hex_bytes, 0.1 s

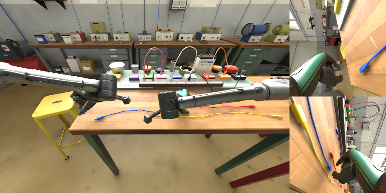R 185 326 306, 71 70 8, -5 -6 100, 10, tips 15 29 124, 15 65 126, 7 43 74, -10 40 66, -21 39 59. L -270 302 279, -66 71 -27, 43 6 -90, 11, tips 15 -29 124, 16 -65 125, 6 -44 74, -10 -41 66, -21 -39 60. Base. Head 0 27. Camera 1222, 0 64 77, 100 0 0

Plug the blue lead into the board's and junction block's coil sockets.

83E7FF8357E18037E3E57800800800800800800800800800800800800800800800800800800800800800E3D800800800800800800800800800800800800800800800800800800800800
